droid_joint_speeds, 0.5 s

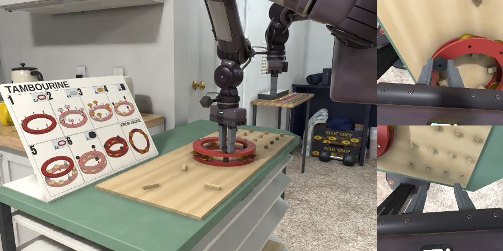R joints 140 65 -132 127 -82 18 127, 379 -290 195, 0 0 -100, 32 -95 0, 51. L joints 115 14 -130 111 -51 11 -111, 405 53 66, 0 0 -100, 92 -40 0, 24. Torso joints 769. Base. Camera 24 887 334, 51 -83 -22, -85 -52 0

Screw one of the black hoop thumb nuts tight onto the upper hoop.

[0.00, 0.00, 0.00, -0.01, 0.00, 0.00, 0.00, 0.54, 0.17, -0.13, -0.20, 0.03, 0.27, 0.08, -1.68, 0.87, -0.001, 0.000, 0.000, 0.000]
